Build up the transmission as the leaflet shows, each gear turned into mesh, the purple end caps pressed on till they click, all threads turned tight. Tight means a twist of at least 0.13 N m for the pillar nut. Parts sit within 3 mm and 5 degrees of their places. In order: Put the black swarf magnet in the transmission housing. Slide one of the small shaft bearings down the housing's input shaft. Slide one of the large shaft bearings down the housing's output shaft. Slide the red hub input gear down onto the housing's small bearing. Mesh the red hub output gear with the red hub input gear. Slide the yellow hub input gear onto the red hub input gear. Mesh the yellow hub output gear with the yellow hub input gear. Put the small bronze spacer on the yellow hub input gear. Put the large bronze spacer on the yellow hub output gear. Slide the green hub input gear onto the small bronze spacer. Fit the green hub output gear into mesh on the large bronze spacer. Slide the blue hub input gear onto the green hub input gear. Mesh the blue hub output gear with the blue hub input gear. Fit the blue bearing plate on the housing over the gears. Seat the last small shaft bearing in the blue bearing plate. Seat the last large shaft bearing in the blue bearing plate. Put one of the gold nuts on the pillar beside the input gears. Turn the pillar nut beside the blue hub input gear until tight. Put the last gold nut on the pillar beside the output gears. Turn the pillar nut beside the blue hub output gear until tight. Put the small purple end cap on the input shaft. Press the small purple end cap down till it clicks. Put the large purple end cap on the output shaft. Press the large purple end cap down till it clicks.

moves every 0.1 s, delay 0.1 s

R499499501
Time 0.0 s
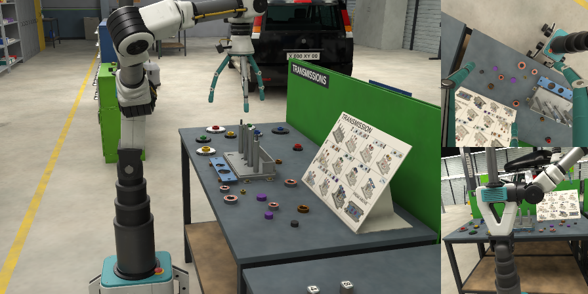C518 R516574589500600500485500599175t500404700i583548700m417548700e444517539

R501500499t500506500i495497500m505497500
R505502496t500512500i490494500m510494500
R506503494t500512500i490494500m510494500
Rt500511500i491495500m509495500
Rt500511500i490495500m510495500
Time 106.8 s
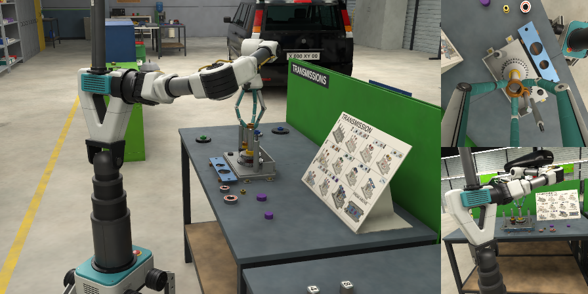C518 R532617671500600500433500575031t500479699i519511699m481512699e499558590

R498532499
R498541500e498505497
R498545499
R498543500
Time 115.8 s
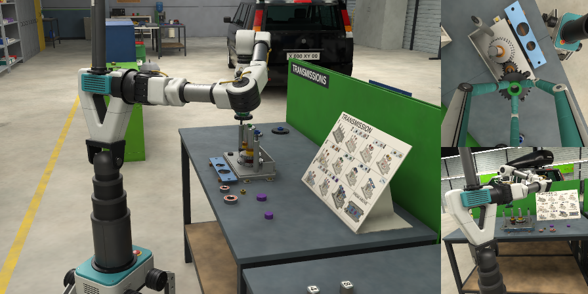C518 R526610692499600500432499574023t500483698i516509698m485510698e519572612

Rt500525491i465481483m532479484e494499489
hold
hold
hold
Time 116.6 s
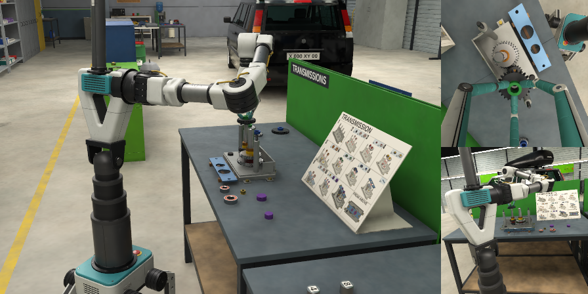C518 R528613689500600500433500574023t500482698i515509698m484509698e516572608

R498531500500504500500i466481483m534480483
R498538500500505500500
R498538500501505500500e492501489
R498532500501504500500
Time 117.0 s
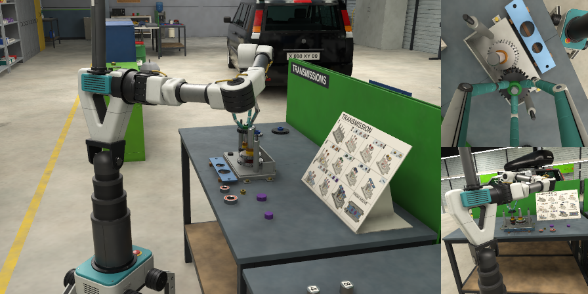C518 R528624689500600499436500577023t500482698i515509698m484509698e514571604

R498524500
R498519500t500519494i474486489m526485489
Rt500506498i491495497m509495497
Rt500499500i501500500m499500500
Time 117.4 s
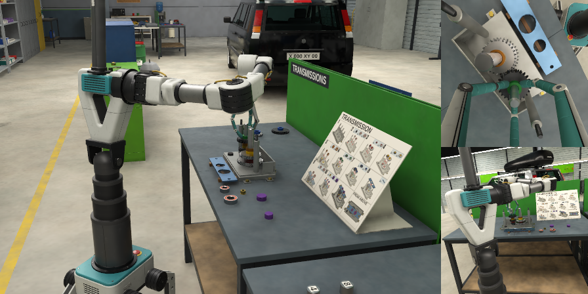C518 R528633689500600500439500579023t500482698i516509698m484509698e512572602

Rt500499500i501501500m499501500
Rt500499500i501501500m499501500
Rt500499500i501502500m498501500
Rt500498500i502502500m497502500
Rt500498500i502502500
Ri503502500
R499491500m498501500
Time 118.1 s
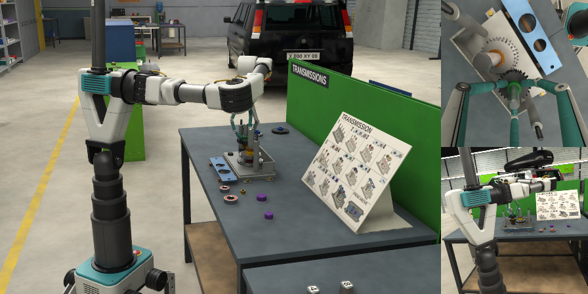C518 R528633689500600500439500579031t500478698i519511698m481511698e512572602

R499478500
R500463501i501501501m498501501
R501450503t500498501i501501501
R505451509t500493501i505503501m495503501
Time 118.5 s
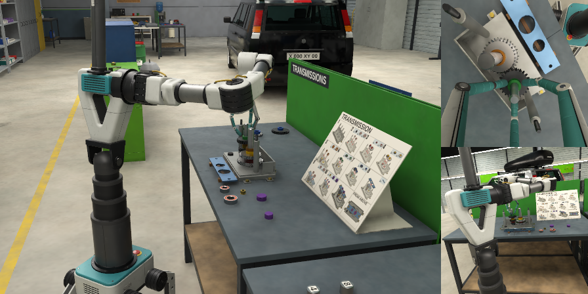C518 R528628689500600500439500579035t500477698i521512698m479512698e513572603

R511460518
R519479529499499500500
R527498540
R531516546500498500500
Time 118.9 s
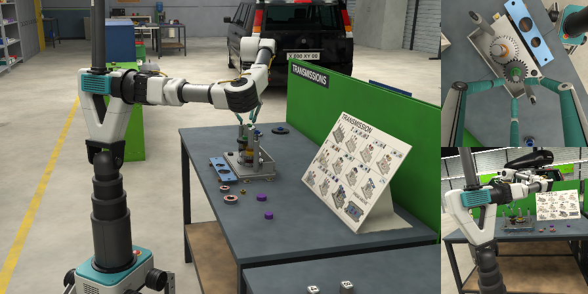C518 R532615694500600500438499579046t500470699i526515699m474515699e518573611

R532530548
R529541543500498499500
R523550534
R517551525t500499500
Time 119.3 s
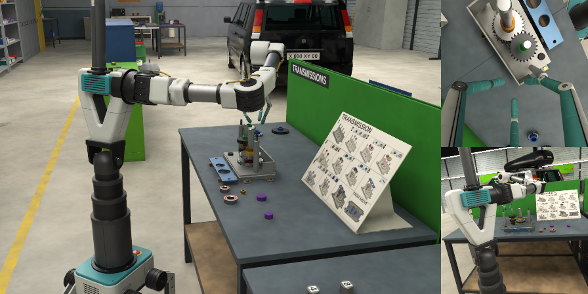C518 R542623709499600500437499578047t500470699i526515699m474515699e525576626

R511545516
R506532510
hold
hold
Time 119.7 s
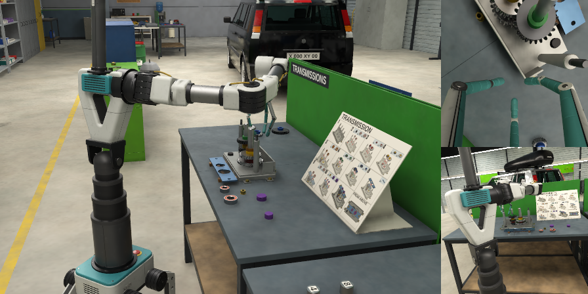C518 R548639716499600499436500577047t500469699i526515699m474515699e527579631

hold
hold
hold
B505504500
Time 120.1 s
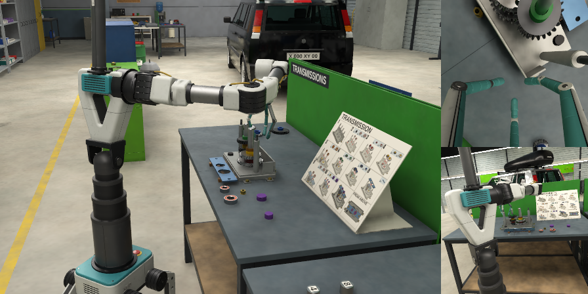C518 R548640716500600500436500577047t500469699i526515699m474515699e527580631

B514511500
R498499501 B524521500
B533529500
B541536500
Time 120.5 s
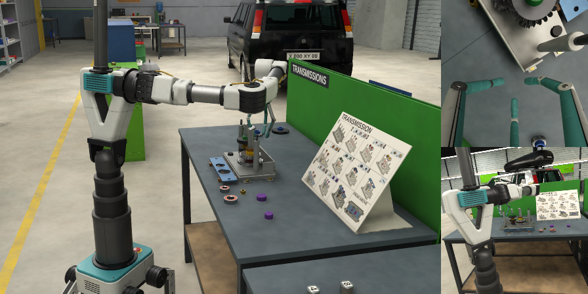C518 R547641724499600500436500577047t500469699i526515699m474515699e526580637

B547540500
B550543500
B552543500
B552542500
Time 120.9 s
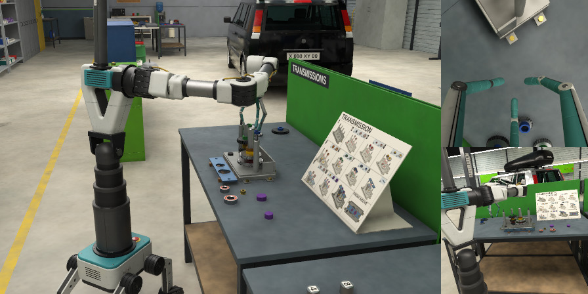C518 R540640750500600500436500577047t500469699i526515699m474515699e520580661

B549540500
B544537500
B537532500
B529525500
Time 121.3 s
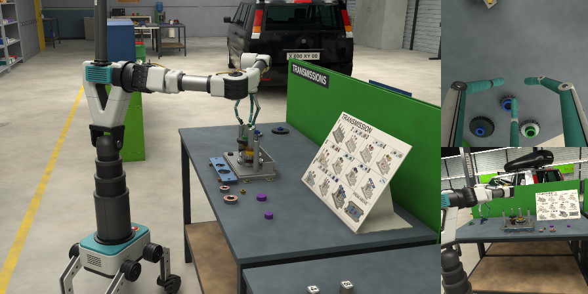C518 R536640775500600499436500577047t500469699i526515699m474515699e515580686

B519516500
R500499498501500500500 B509507500
hold
hold
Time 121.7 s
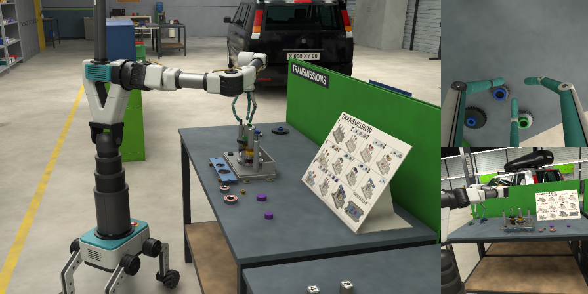C518 R534640783500600499436500577047t500469699i526515699m474515699e512579697

hold
hold
hold
hold
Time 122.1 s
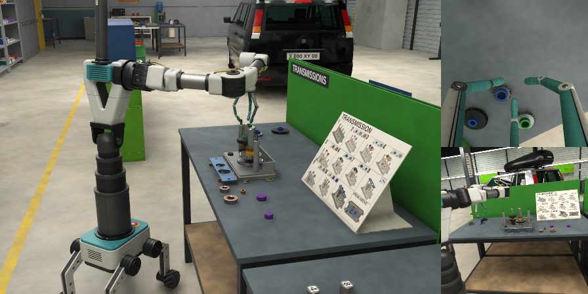C518 R535641783500600500436500577047t500469699i526515699m474515699e513579697

hold
hold
hold
R500500513
R503502529500499500500
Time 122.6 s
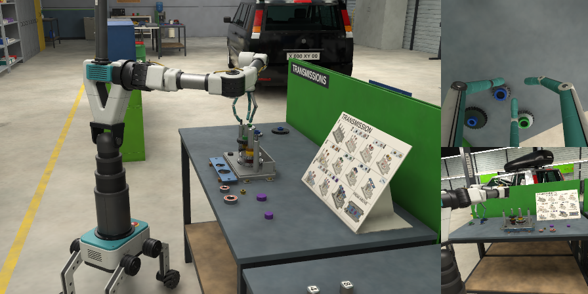C518 R534640783500600500436500577047t500469699i526515699m474515699e512579697

R506504549
R508506561500498500500
R508506569
R508507570500498499500
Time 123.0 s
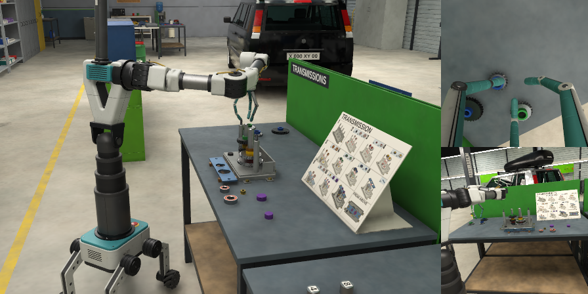C518 R536642796499600500435500576047t500469699i526515699m474515699e515583710

R507511565500498499500
R506516555
R504520538
R502521523501499499500
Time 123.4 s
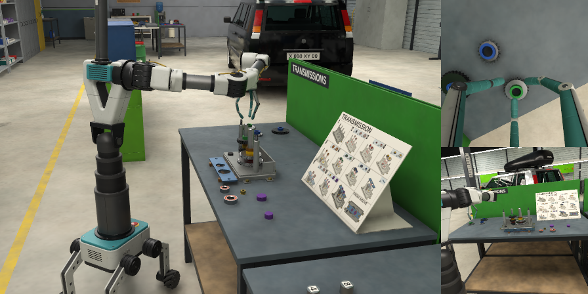C518 R539646817499600499434500575047t500469699i526515699m474515699e516587732

R500516510
hold
hold
hold
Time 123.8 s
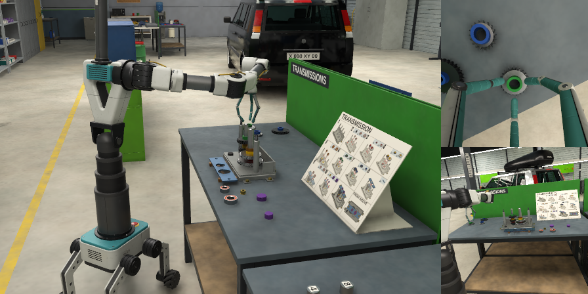C518 R540652823500600500433500574047t500469699i526515699m474515699e515589738

hold
R499506499
R499513499
R498517499
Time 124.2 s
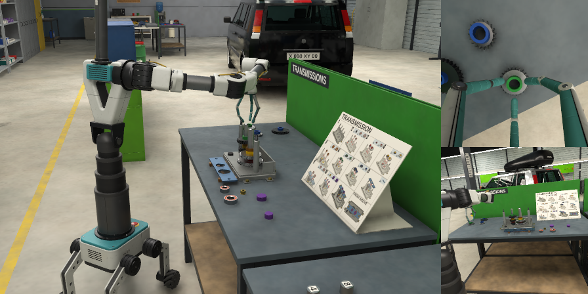C518 R540653823500600500433500574047t500469699i526515699m474515699e515589738

R498515499
R498509500
hold
hold
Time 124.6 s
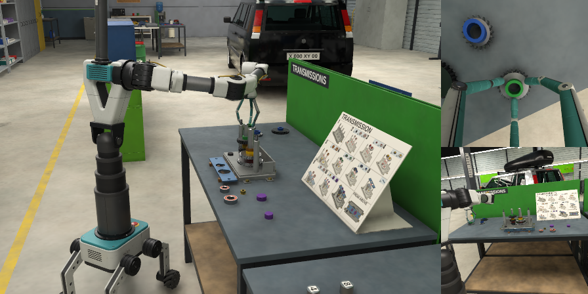C518 R540658823500600500433500574047t500469699i526515699m474515699e515591737

Rt500502500i498498500m502499500
Rt500508500i493496500m507496500
Rt500502500i499499500m501500500
Rt500507498i490494497m510494497
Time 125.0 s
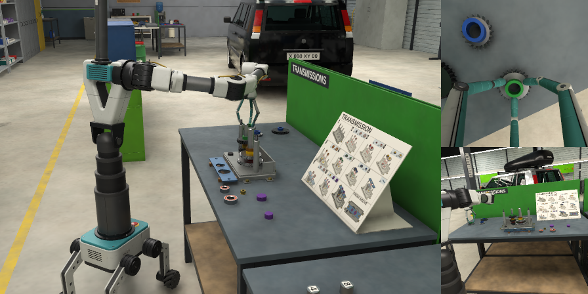C518 R540658823500600500433500574038t500475699i522513699m478513699e515591737

Rt500517495i478487492m522487492
Rt500528491i466480486m534480486
Rt500527491i466480485m535481485
hold
hold
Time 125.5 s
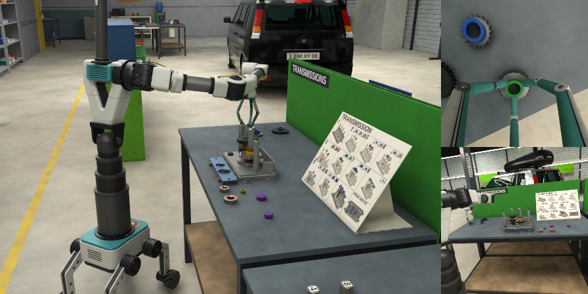C518 R540658823500600500433500574030t500478698i518511698m481511698e515591737

R498486494
R498474487
R498463472
R497459457
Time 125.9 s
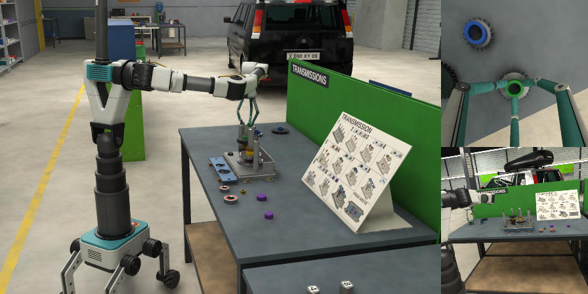C518 R540656822500600500433500574030t500478698i519510698m482511698e515591736

R496462444
R496465436
R495468433
R495469431i465482484m533480485
